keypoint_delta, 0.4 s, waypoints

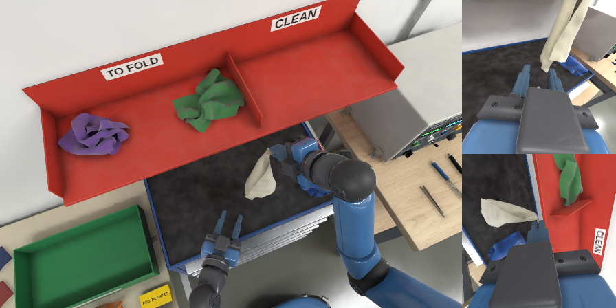R 101 608 307, -46 66 60, -24 -74 63, 2. L -15 787 184, 27 27 92, 96 0 -28, 36. Base. Camera 991, -2 90 44, 100 2 0

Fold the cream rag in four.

R504501508484496491484502484 L502498503504502496519502497 B500500500
